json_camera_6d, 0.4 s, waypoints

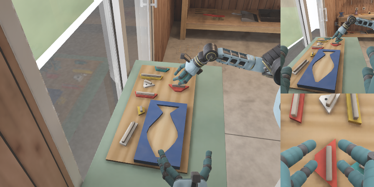R 200 -81 1280, -59 51 62, 21 -64 74, 31, tips 19 -24 131, 19 24 131, -19 24 131, -19 -24 131. L 124 183 681, 1 -60 80, 100 2 1, 112, tips 19 66 131, 19 -66 131, -19 -66 131, -19 66 131. Base. Camera 866, -5 -76 -65
{"right": {"position": [0.200, -0.081, 1.280], "rotation": [-0.776, -0.569, -0.272, 0.213, -0.643, 0.736], "gripper": 0.031, "thumb": [0.019, -0.024, 0.131], "index": [0.019, 0.024, 0.131], "middle": [-0.019, 0.024, 0.131], "ring": [-0.019, -0.024, 0.131]}, "left": {"position": [0.124, 0.183, 0.681], "rotation": [0.025, -0.801, -0.599, 1.000, 0.024, 0.010], "gripper": 0.112, "thumb": [0.019, 0.066, 0.131], "index": [0.019, -0.066, 0.131], "middle": [-0.019, -0.066, 0.131], "ring": [-0.019, 0.066, 0.131]}, "base": [0.000, 0.000, 0.000]}

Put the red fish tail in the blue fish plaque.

{"right": {"position": [0.201, -0.076, 1.289], "rotation": [-0.781, -0.565, -0.266, 0.221, -0.649, 0.728], "gripper": 0.031, "thumb": [0.019, -0.024, 0.131], "index": [0.019, 0.024, 0.131], "middle": [-0.019, 0.024, 0.131], "ring": [-0.019, -0.024, 0.131]}, "left": {"position": [0.124, 0.183, 0.681], "rotation": [0.024, -0.801, -0.598, 1.000, 0.023, 0.008], "gripper": 0.112, "thumb": [0.019, 0.066, 0.131], "index": [0.019, -0.066, 0.131], "middle": [-0.019, -0.066, 0.131], "ring": [-0.019, 0.066, 0.131]}, "base": [0.000, 0.000, 0.000]}
